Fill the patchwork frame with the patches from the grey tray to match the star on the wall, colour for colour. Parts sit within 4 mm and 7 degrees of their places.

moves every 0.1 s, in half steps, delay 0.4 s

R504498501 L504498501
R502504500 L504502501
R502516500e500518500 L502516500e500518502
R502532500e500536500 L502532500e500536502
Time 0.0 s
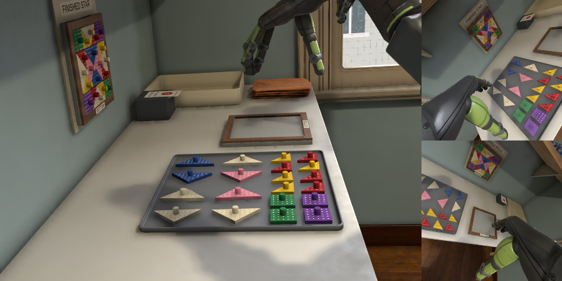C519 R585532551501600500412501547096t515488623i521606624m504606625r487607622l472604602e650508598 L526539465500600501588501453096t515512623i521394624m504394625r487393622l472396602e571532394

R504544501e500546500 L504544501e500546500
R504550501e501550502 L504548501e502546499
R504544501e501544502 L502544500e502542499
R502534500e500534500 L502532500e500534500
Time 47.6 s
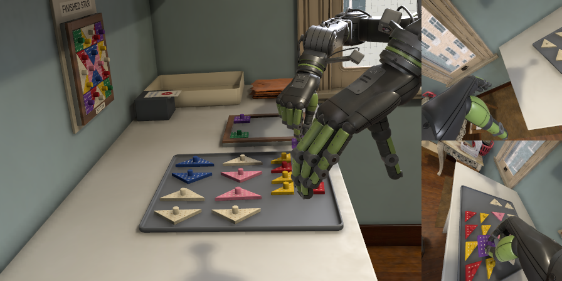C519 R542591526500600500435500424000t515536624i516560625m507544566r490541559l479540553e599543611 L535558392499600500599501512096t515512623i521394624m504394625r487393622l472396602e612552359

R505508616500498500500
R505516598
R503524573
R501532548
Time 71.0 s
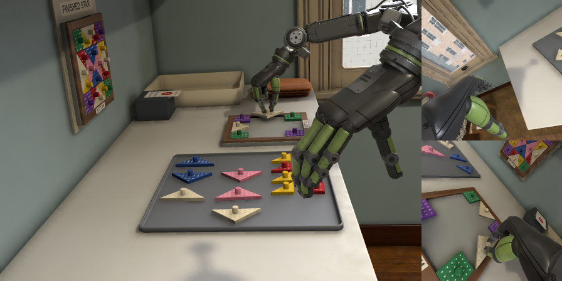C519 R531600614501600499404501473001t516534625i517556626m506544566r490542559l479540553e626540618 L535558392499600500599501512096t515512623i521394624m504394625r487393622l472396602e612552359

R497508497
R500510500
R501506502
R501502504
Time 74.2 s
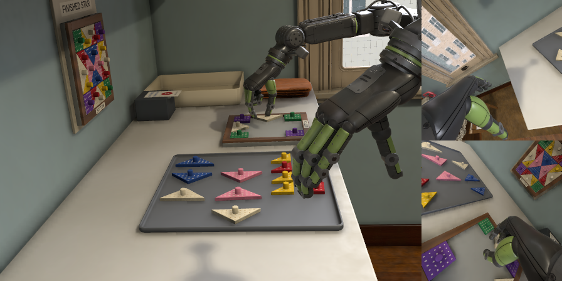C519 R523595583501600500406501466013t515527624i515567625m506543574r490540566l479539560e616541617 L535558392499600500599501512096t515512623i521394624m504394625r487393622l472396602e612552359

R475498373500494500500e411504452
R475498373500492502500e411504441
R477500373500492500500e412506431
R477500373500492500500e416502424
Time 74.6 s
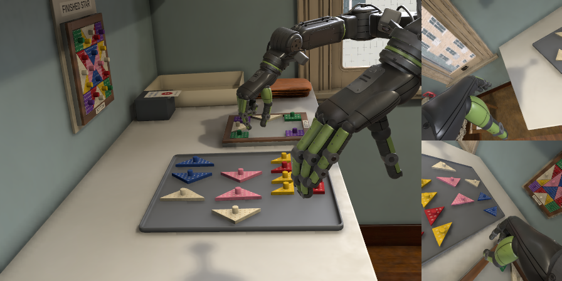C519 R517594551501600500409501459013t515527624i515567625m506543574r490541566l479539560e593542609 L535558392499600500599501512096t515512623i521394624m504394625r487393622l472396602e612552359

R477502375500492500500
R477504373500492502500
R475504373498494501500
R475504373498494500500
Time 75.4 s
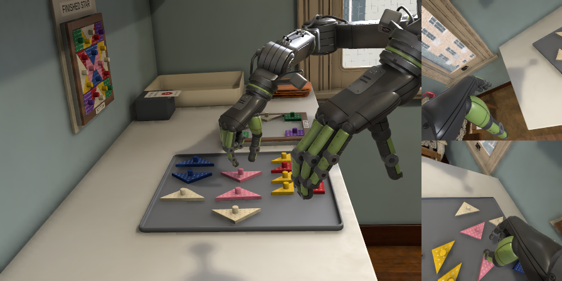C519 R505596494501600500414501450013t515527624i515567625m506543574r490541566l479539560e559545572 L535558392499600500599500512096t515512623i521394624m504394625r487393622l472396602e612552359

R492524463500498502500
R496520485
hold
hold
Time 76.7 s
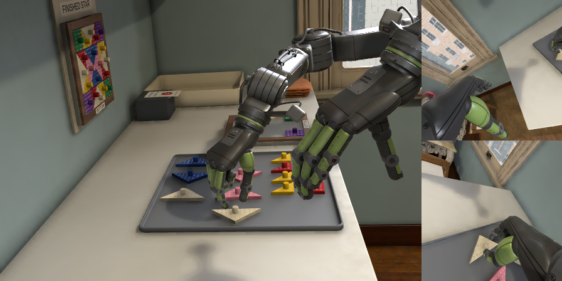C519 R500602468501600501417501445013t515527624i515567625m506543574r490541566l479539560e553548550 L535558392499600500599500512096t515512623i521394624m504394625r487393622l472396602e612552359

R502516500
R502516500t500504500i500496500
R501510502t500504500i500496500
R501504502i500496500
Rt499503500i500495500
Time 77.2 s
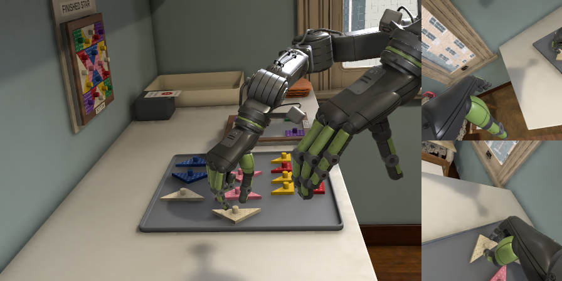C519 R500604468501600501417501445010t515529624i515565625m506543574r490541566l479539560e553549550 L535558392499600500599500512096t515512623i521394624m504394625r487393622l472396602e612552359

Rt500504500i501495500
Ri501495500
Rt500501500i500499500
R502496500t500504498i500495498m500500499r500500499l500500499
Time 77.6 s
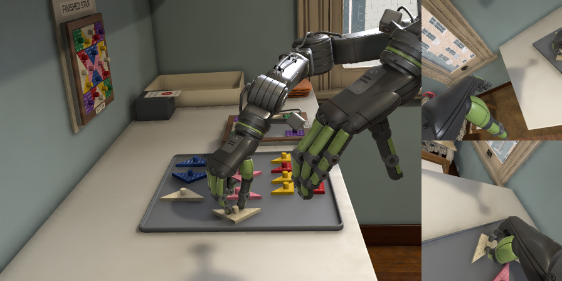C519 R500606468501600501417501445003t515533624i516560625m506543574r490541566l479539560e553550550 L535558392499600500599500512096t515512623i521394624m504394625r487393622l472396602e612552359

R502488500t501506498i501493497m500500497r500500497l500500497
R501478502t500508498i501492498l501500497
R504466509498502500500i501494498m500500497r500500497
R509458521498506500500t501507498m500500497r500500497l501501498
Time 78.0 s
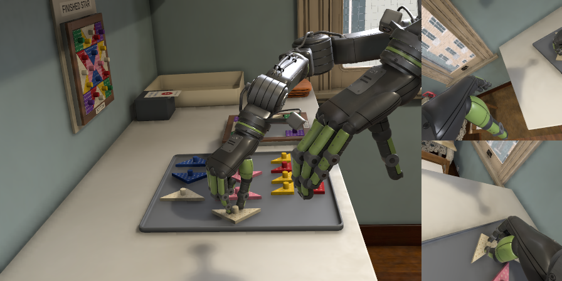C519 R500606468501600501417501445002t515534624i516558626m506543574r490541566l479539560e553550550 L535558392499600500599501512096t515512623i521394624m504394625r487393622l472396602e612552359

R517452541500514500500i501493498m500500497l500500498e505468538
R526454564500524500500m500500497r500500497l500500498
R536466591500534500500
R545482612500540500500m500500497r500501498l500501498
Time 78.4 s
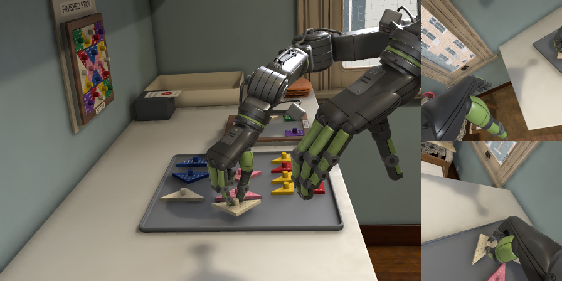C519 R500601469501600500416501446001t515535624i516557626m506543570r490540562l479539557e553548551 L535558392499600500599500512096t515512623i521394624m504394625r487393622l472396602e612552359

R549488621500544500500
R548490623500544498500e541488584
R549494621500544498500e547488579
R547496620500544498500e551492576
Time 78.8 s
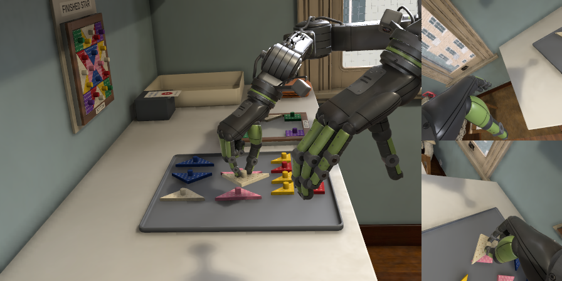C519 R508592488500600500405500468001t515535624i516557626m506544567r490541559l479540554e558543568 L535558392499600500599500512096t515512623i521394624m504394625r487393622l472396602e612552359

R548496623502544499500
R549496621502544499500
R547500620500546498500
R547502620500544498500
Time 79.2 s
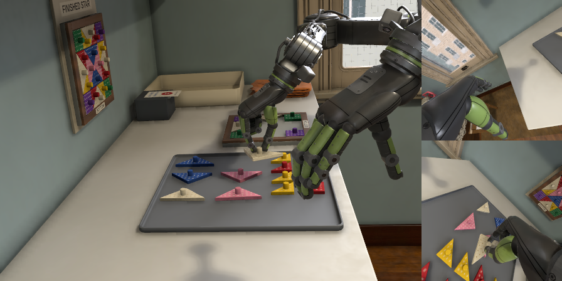C519 R518591514500600499400500501001t515535624i516557626m507544565r490541559l478540553e568541587 L535558392499600500599500512096t515512623i521394624m504394625r487393622l472396602e612552359

R549502621502544499500
R549504621502544499500
R549506621500544498500
R547506619500544498500
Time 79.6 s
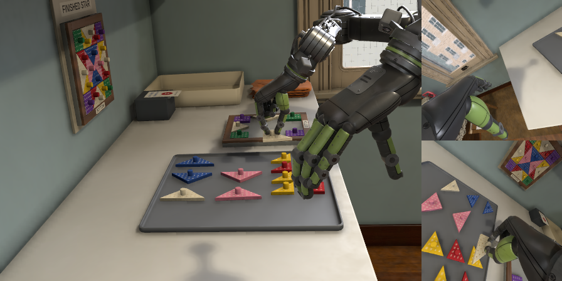C519 R528591541500600499406501534001t515535624i516557626m507544565r490541559l478540553e584541602 L535558392499600500599500512096t515512623i521394624m504394625r487393622l472396602e612552359

R547508619500544498500
R546508614500544500500
R539514596502536500500
R529522575502528499500
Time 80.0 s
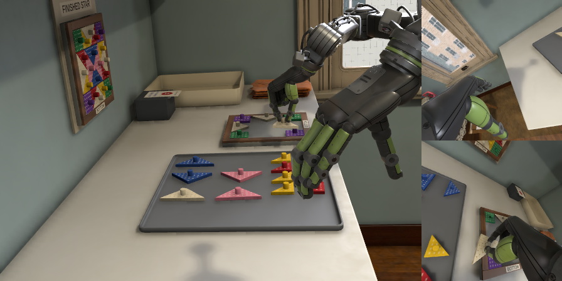C519 R539592567501600500423501564001t515535624i516557626m507544565r490541559l478540553e603542613 L535558392499600500599500512096t515512623i521394624m504394625r487393622l472396602e612552359

R519530548500518498500
R512532528500510500500
R505522512
hold
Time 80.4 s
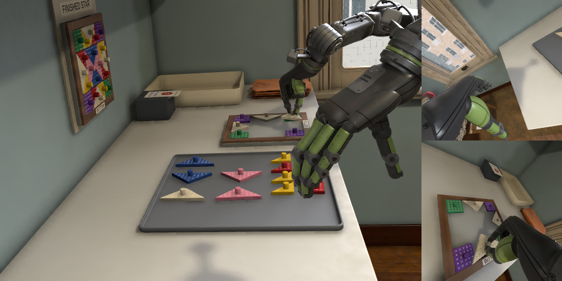C519 R547596589501600500443501582001t515535624i516557626m507544565r490541559l478540553e619541617 L535558392499600500599501512096t515512623i521394624m504394625r487393622l472396602e612552359

hold
hold
hold
hold
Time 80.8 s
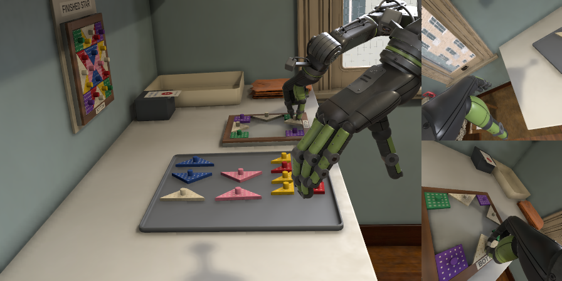C519 R549601593501600500447501585001t515535624i516557626m507544565r490541559l478540553e622540618 L535558392499600500599501512096t515512623i521394624m504394625r487393622l472396602e612552359

R499498496
hold
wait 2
R504498501502506500500
R504500501502510500500
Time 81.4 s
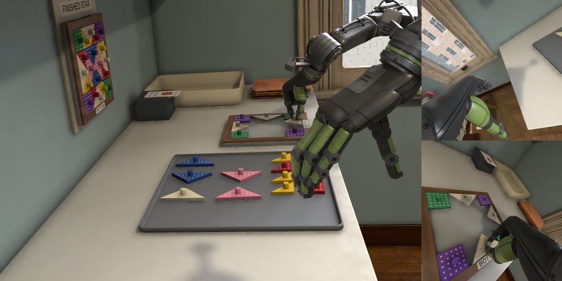C519 R549601592501600500447501585001t515535624i516557626m507544565r490541559l478540553e621540618 L535558392499600500599501512096t515512623i521394624m504394625r487393622l472396602e612552359

R502506500
R502512500
R504508499
R506502499
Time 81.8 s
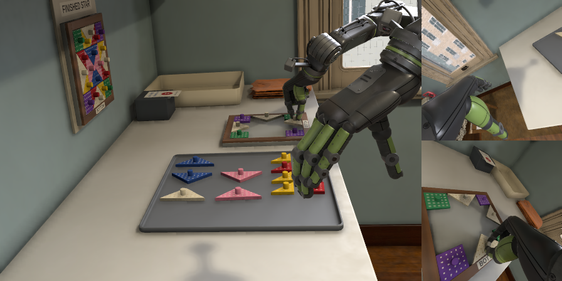C519 R549601592501600500450500587001t515535624i516557626m507544565r490541559l478540553e620541618 L535558392499600500599501512096t515512623i521394624m504394625r487393622l472396602e612552359

R504504499
R502506500
R502504500
hold
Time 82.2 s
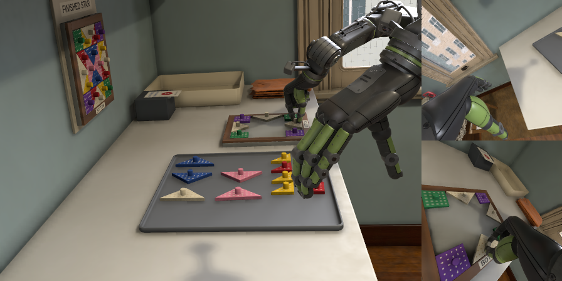C519 R550603592501600500451500587001t515535624i516557626m507544565r490541559l478540553e620541618 L535558392499600500599501512096t515512623i521394624m504394625r487393622l472396602e612552359

hold
Rt501505499i501495499m500501500r500501500
Rt500502500i500498500m500501500r500501500
Rt500499500i500501500m500499500r500499500
Rt500497500i500503500m500499500r500499500
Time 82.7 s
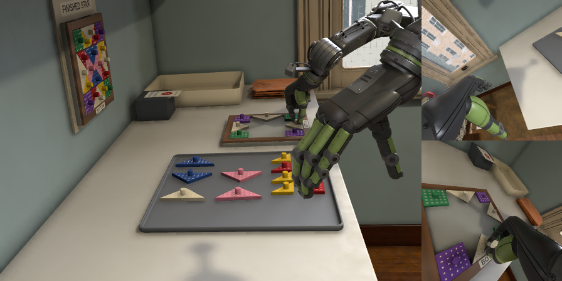C519 R550603592501600501451500587002t515533625i516557626m507544565r490542559l478540553e620541618 L535558392499600500599501512096t515512623i521394624m504394625r487393622l472396602e612552359

Rt500495500i499505500
Rt500492500i499511500m500500502r500500502l500499502
Ri499512499l501498503
Rt500495500i499511499m500500506r500501504l501499505
Rt500497500i499507499r500500504
Rt500497500i500499501m500500505r500501503l500501503
Ri500496501r500500502l500500502
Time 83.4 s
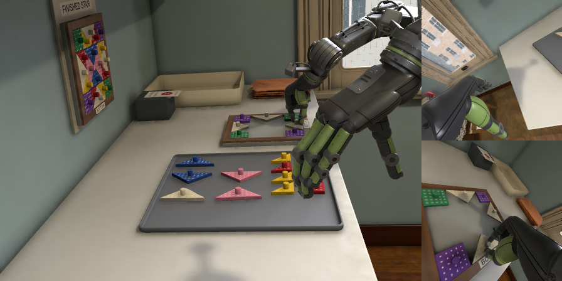C519 R550603592501600501451500587008t515529624i516561625m507543566r490541559l478540553e620541618 L535558392499600500599501512096t515512623i521394624m504394625r487393622l472396602e612552359

Rm500500502
Rr500499501
Rt500501501r500499501
Rt501503500i501495499
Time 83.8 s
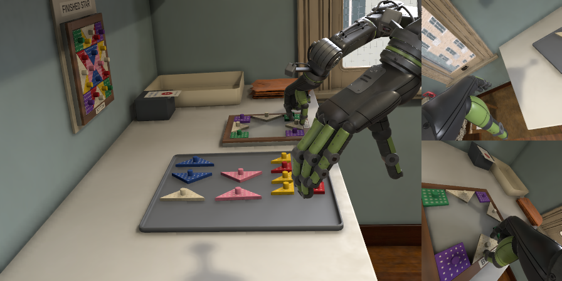C519 R550604592501600500451500587017t515525624i515571625m507543572r490541564l479539558e620541618 L535558392499600500599501512096t515512623i521394624m504394625r487393622l472396602e612552359

Rt500506499i501492498m500500497r500500497l501500498
R500498500500502500500t501507498l501500497
R500490500t500501500i500503501m499500501r500500501l500500501
R499478498r500500502l500500502
R498468493500498500500t499497501i499505501
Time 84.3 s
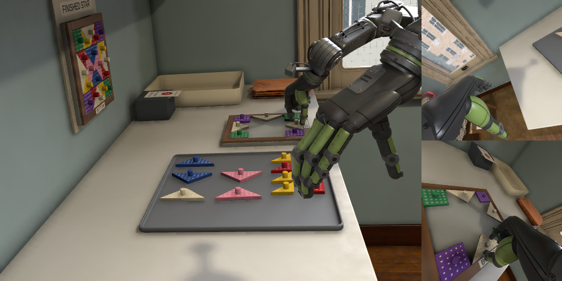C519 R550603592501600500451500587014t515526624i515566625m507543574r490540566l479539560e620541618 L535558392499600500599501512096t515512623i521394624m504394625r487393622l472396602e612552359

R489464485i499501500r500500501
R477474468500494500500t500499500
R461484449500490502500
R444490427500488500500e413504477 Le500502500
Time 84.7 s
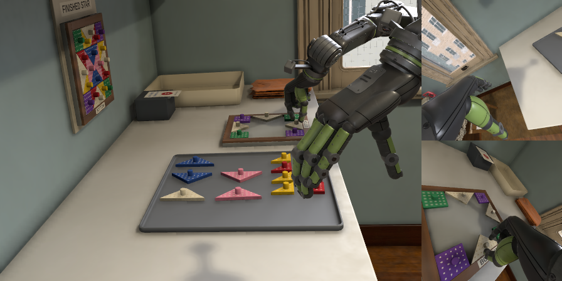C519 R550600592501600500451500587012t515528624i516566626m506543574r490541565l479539560e620541618 L535558392499600500599501512096t515512623i521394624m504394625r487393622l472396602e612552359

R433490412500486500500e393500466
R427488404500484500500
R429490403500484500500
R429492403500482502500
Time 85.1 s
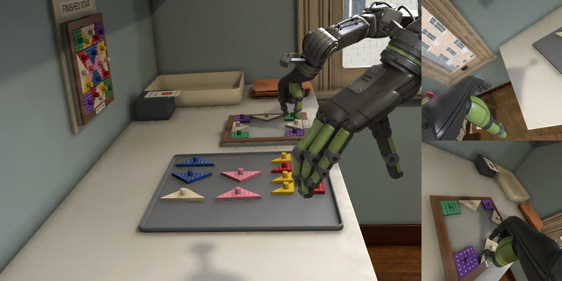C519 R541596581501600500446501584013t515527624i515566625m506543574r490540566l479539560e608542615 L535558392499600500599501512096t515512623i521394624m504394625r487393622l472396602e612552359

R430494405500482502500
R430494405500484500500e417494428
R430494405500484500500
R428496404500484502500
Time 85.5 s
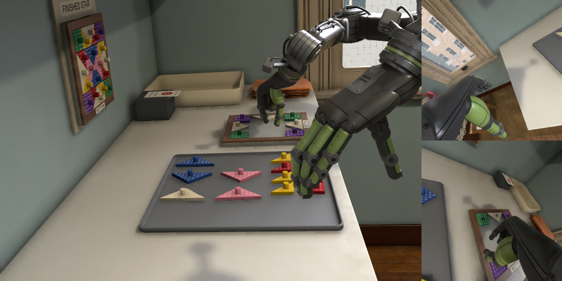C519 R525594560501600500435500576013t515527624i515566625m506543574r490540566l479539560e585542603 L535558392499600500599501512096t515512623i521394624m504394625r487393622l472396602e612552359

R430500405500484502500
R430500405500482502500
R428502406500482502500
R428506406500484502500e458498403
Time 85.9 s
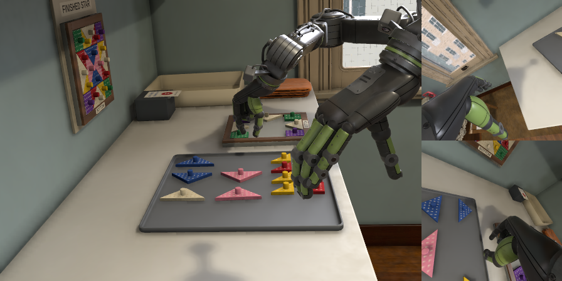C519 R509594539501600501426501568013t515527624i515566625m506543574r490540566l479539560e568542586 L535558392499600500599501512096t515512623i521394624m504394625r487393622l472396602e612552359

R430506407500484502500
R430506407500484502500
R431508411500484502500
R442512424500486502500
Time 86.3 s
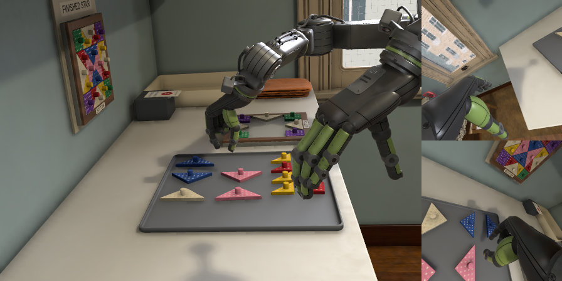C519 R493595517501600501418501558013t515527624i515566625m506543574r490540566l479539560e557542565 L535558392499600500599500512096t515512623i521394624m504394625r487393622l472396602e612552359

R456518442498488501500
R471524466
R483526484500496502500
R493516496
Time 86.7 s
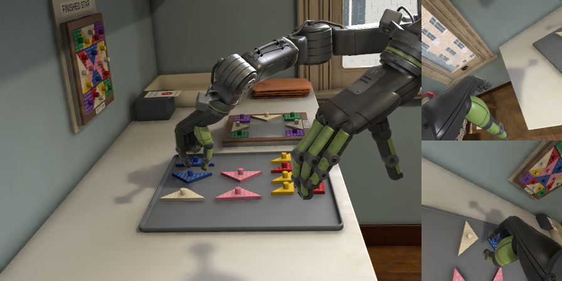C519 R479597499501600501413501549013t515527624i515566625m506543574r490540566l479539560e553543547 L535558392499600500599500512096t515512623i521394624m504394625r487393622l472396602e612552359

R500504502500500502500
hold
hold
hold
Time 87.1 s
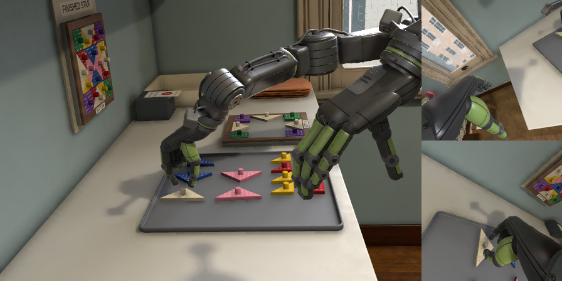C519 R473602492501600501410501544013t515527624i515566625m506543574r490540566l479539560e553547532 L535558392499600500599500512096t515512623i521394624m504394625r487393622l472396602e612552359

hold
R501498504
R502498507
hold
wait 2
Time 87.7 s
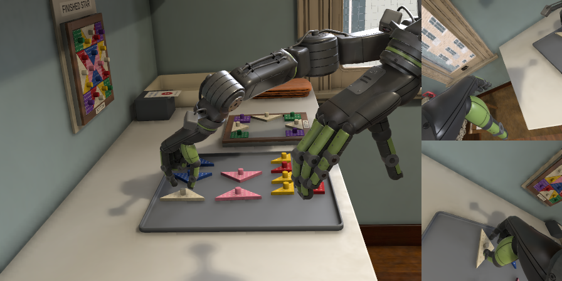C519 R473602492501600501410500545013t515527624i515566625m506543574r490540566l479539560e553547532 L535558392499600500599501512096t515512623i521394624m504394625r487393622l472396602e612552359

R502506500t500504500i500495500
R500516500
R501516502t500504500i500495500
R501510502t500504500i501495500
Ri501495500
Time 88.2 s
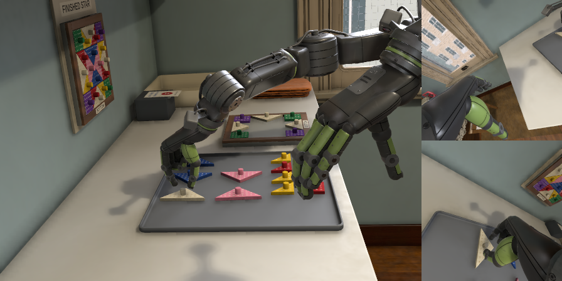C519 R473602492501600501410500545013t515527624i515566625m506543574r490540566l479539560e553547533 L535558392499600500599501512096t515512623i521394624m504394625r487393622l472396602e612552359

Rt500504500i501495500
Rt500504500i500494500
Rt500502500i500497499
Rt501506498i501493497m500500498r500500498l500501498
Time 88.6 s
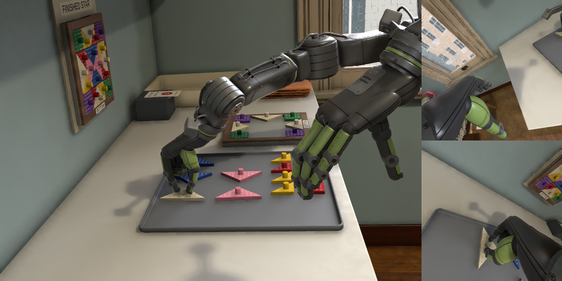C519 R473606492501600501410500545004t515532624i516560626m506543574r490540566l479539560e553549532 L535558392499600500599500512096t515512623i521394624m504394625r487393622l472396602e612552359

R504496501m501500497r500500497l501500497
R504488501t500509498i501492498l501500497
R501476504m500500497r500500497l500500497
R504466509t500508498m500500497r500500497
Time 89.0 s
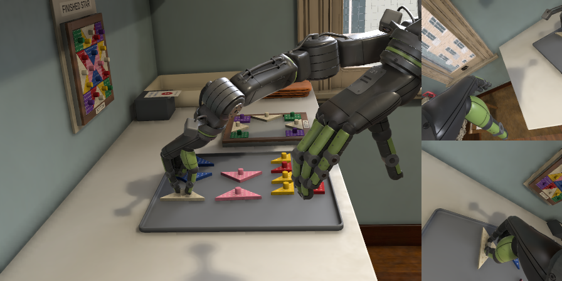C519 R473606492501600501410500545002t515533625i516557626m506543574r490540566l479539560e553549532 L535558392499600500599501512096t515512623i521394624m504394625r487393622l472396602e612552359

R512460517t501505498i501493498m500500497l500501498e497476528
R525454535i501494498m500501498r499501498e497470555
R534452554r499501499
R549466578
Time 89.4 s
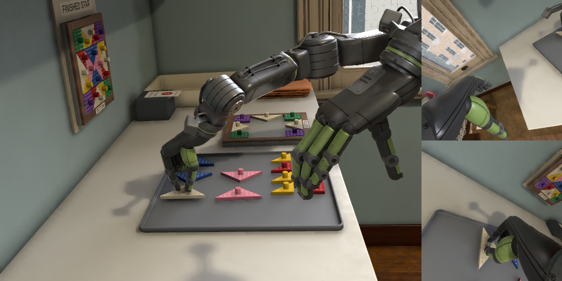C519 R473602492501600501410500545001t515534625i516557626m506543570r490540562l479539556e553547534 L535558392499600500599500512096t515512623i521394624m504394625r487393622l472396602e612552359

R561480595
R566488600498498500500
R566490600t501507499i501494498e540492615
R566494602t501508498i501493498
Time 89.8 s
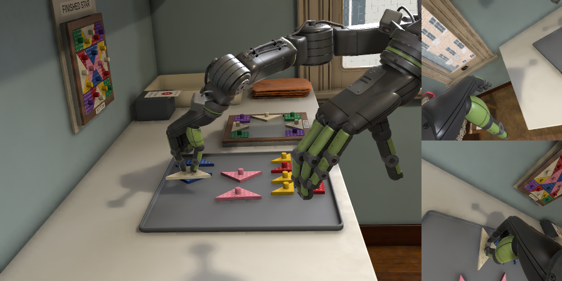C519 R478594499500600501411500545002t515533624i516556626m506544568r490541560l479540554e552542545 L535558392499600500599501512096t515512623i521394624m504394625r487393622l472396602e612552359

R566496602m500500499r500501499
R566500602i501492498l500501499
R566500602500498498500m500500498
R564502600
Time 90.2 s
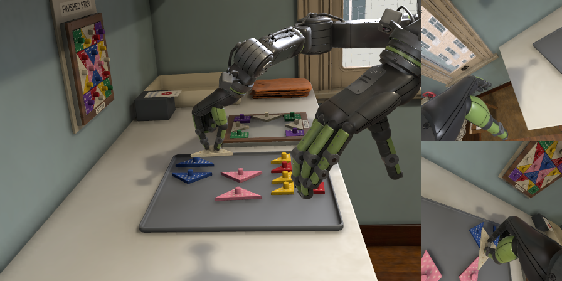C519 R493591523500600500410500544002t515533624i516556626m506544568r490541560l479540554e562540578 L535558392499600500599501512096t515512623i521394624m504394625r487393622l472396602e612552359

R565506598t500506498i501493497r500500499e586498577
R565508598t500505499i501494498m500500501r500500501e594496570
R563510596l501499501e598498561
R554516583m500499502
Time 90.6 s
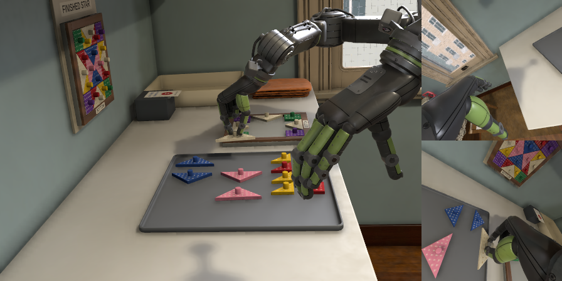C519 R507591545500600500410500543001t515534624i516557626m506544566r490542559l478541553e578541598 L535558392499600500599500512096t515512623i521394624m504394625r487393622l472396602e612552359

R542522564
R527532540
R515532522
R508520510502498499500
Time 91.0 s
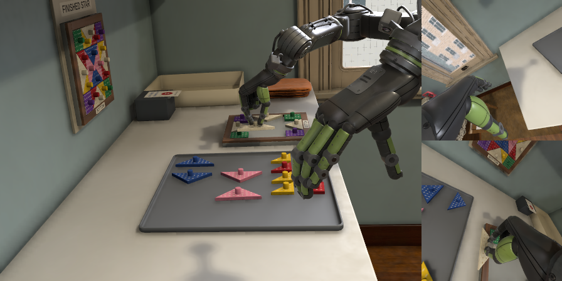C519 R521593566500600500410501543002t515533625i516557626m507544567r490542560l479541554e599541611 L535558392499600500599501512096t515512623i521394624m504394625r487393622l472396602e612552359

R501506502
R500500498500500500500
hold
hold
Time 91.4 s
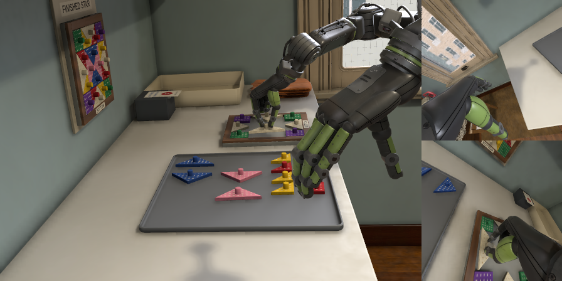C519 R526599574501600500410501543002t515533625i516557626m507543568r490542560l479540554e605542614 L535558392499600500599501512096t515512623i521394624m504394625r487393622l472396602e612552359

R500498500500504502500
R500500502500506502500
R500506500
R502510499
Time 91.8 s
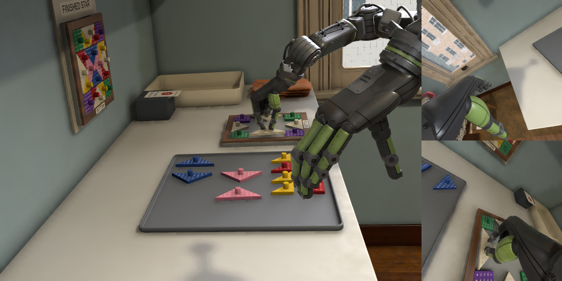C519 R526601574501600500409501542002t515533625i516557626m507543568r490542560l479540554e605542614 L535558392499600500599500512096t515512623i521394624m504394625r487393622l472396602e612552359

R501508496
R499504496
R501504496
R502506499
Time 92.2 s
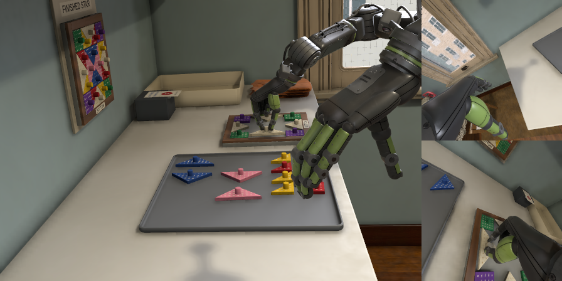C519 R526602574501600500411501545002t515533625i516557626m507543568r490542560l479540554e605542614 L535558392499600500599501512096t515512623i521394624m504394625r487393622l472396602e612552359

hold
hold
hold
Rt501503499i501497499
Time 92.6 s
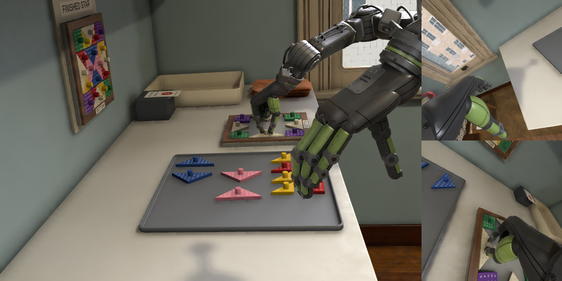C519 R526603573500600500411500545002t515533625i516557626m507543568r490542560l479540554e604543614 L535558392499600500599501512096t515512623i521394624m504394625r487393622l472396602e612552359

Rt500501500i500501500
Rt500498500i500502500
Rt500496500i499504500
Rt500491500i499511500m500500502r500499502l500500501
Rt500491499i498512499m500499503r500500502l500499502
Rt501492499i499512499m500500504r500500503l500498503
Rt500495499r500500502
R502494500t500499500m500501503r500499504l500500503
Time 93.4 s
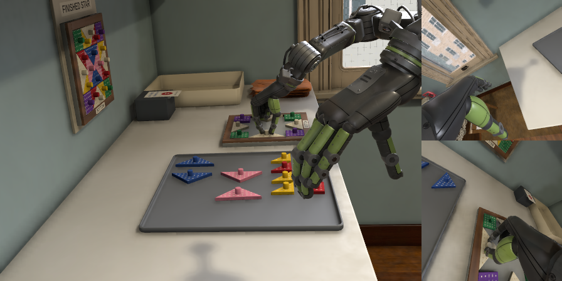C519 R526604573500600500411500545005t515531625i516558626m507544568r490542560l479540554e604543614 L535558392499600500599501512096t515512623i521394624m504394625r487393622l472396602e612552359

R502484500t500507500i500496500m500500501r500499502
R501472496t501510500i501492500m500500498r500500498l501501499
R502464490500498500500m500500497l501501497
R504468476500496500500t500498500i500502500m500500502r500500502l501500501
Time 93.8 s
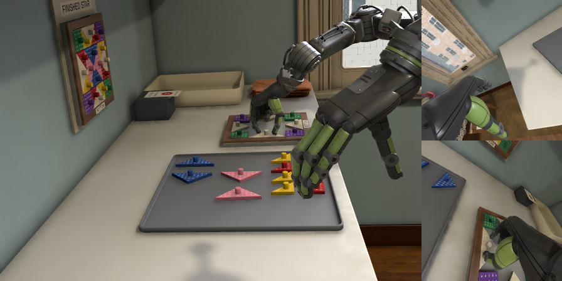C519 R526604573500600500411500545020t515522624i515571624m507543572r490541563l478538558e604543614 L535558392499600500599501512096t515512623i521394624m504394625r487393622l472396602e612552359

R508480457500492500500t500502500i500498500m500500502r500500502l500500501
R512488433500486500500t499497501i499502501m499500502r500500502l500500502
R515492411500482500500m499500501r500500501l500500501
R518496399500482500500e441500471
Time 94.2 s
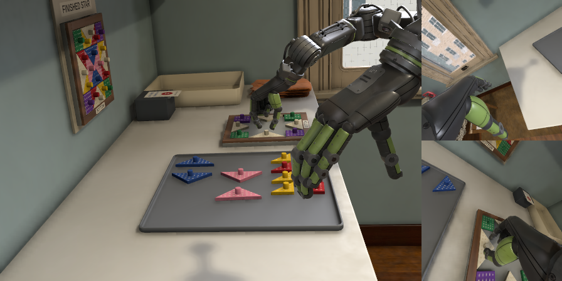C519 R526599572500600500410501544009t516530624i516565625m507543571r490541563l479539557e604542614 L535558392499600500599501512096t515512623i521394624m504394625r487393622l472396602e612552359

R519500396500480500500e436496466
R516506407500482500500
R514512425500486500500
R511520447500490500500
